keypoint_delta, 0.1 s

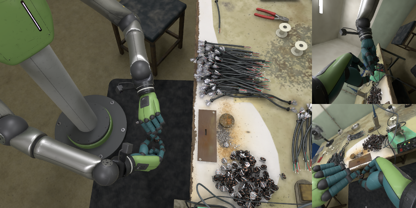R -39 849 268, 21 51 84, 87 30 -40, 9, tips 15 30 125, 16 63 126, 6 44 69, -10 41 61, -21 40 55. L -33 823 289, 44 71 -56, 18 54 82, 11, tips 15 -29 125, 15 -65 125, 7 -44 74, -10 -40 66, -22 -39 59. Camera 1031, -4 90 44, 100 5 0

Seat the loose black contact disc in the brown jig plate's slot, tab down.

R500500500507503497493497503t501506499i501495498m500500501r500500500l500500500 L500489507499497497501502504t500500500i500500500m500500500r500500500l500500499
